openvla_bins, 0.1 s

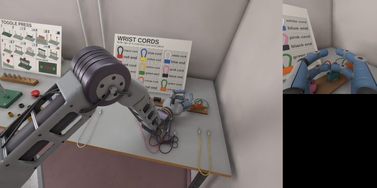R 221 10 811, 68 -48 56, 74 47 -49, 18, tips 18 -11 142, 18 23 146, -18 10 131, -18 -8 131. Camera 622, 3 -74 -67

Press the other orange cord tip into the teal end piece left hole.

128 128 128 128 128 128 36 128 128 128 128 128 128 128 128 128 128 128 128
